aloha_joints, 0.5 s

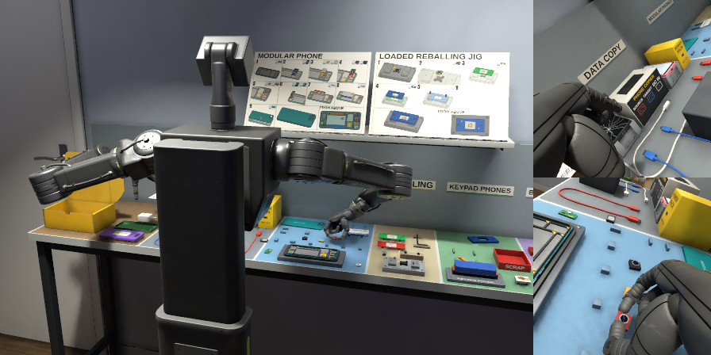R joints 66 49 -91 70 128 -65 -65, 480 -234 18, -36 10 -93, 25 97 0, 4, tips 15 27 90, 16 50 92, 5 37 53, -8 34 48, -18 33 44. L joints 132 117 -131 109 115 -57 -44, 386 422 171, 15 -30 -94, -81 51 -29, 81, tips 13 10 103, 18 -89 104, 3 -89 105, -11 -90 102, -24 -88 86. Torso joints 770. Base. Camera -1074 -434 667, 93 26 -26, 27 -96 0
[2.311, 2.034, -2.284, 1.894, 2.013, -0.994, -0.762, 1.00, 0.013, 0.010, 0.103, 0.018, -0.089, 0.104, 0.003, -0.089, 0.105, -0.011, -0.090, 0.102, -0.024, -0.088, 0.086, 1.149, 0.862, -1.592, 1.225, 2.230, -1.141, -1.135, 0.05, 0.015, 0.027, 0.090, 0.016, 0.050, 0.092, 0.005, 0.037, 0.053, -0.008, 0.034, 0.048, -0.018, 0.033, 0.044, 0.770, 0.000, 0.000, 0.000]

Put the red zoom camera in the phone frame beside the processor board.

[2.312, 2.033, -2.285, 1.894, 2.013, -0.993, -0.762, 1.00, 0.013, 0.010, 0.103, 0.018, -0.089, 0.104, 0.003, -0.089, 0.105, -0.011, -0.090, 0.102, -0.024, -0.088, 0.086, 1.139, 1.067, -1.556, 1.392, 2.242, -0.959, -0.913, 0.00, 0.015, 0.031, 0.087, 0.016, 0.044, 0.089, 0.005, 0.037, 0.053, -0.008, 0.035, 0.047, -0.018, 0.034, 0.043, 0.770, 0.000, 0.000, 0.000]
